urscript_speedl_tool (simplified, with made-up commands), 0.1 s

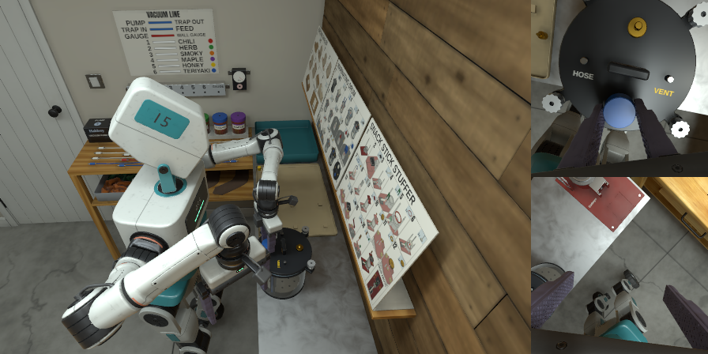R -67 702 378, 0 100 0, -81 0 -58, 128. L 3 927 707, 0 100 0, 39 0 -92, 43. Base. Camera 1997, 0 66 75, 100 1 0

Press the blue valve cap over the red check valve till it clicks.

right: speedl(in_tool([0.000, 0.000, 0.000, 0.00, 0.00, 0.00]), a=5)
right: rq_move(0)
left: speedl(in_tool([0.000, 0.000, 0.000, 0.00, 0.00, 0.00]), a=5)
left: rq_move(140)
set_base([0.000, 0.000, 0.00])
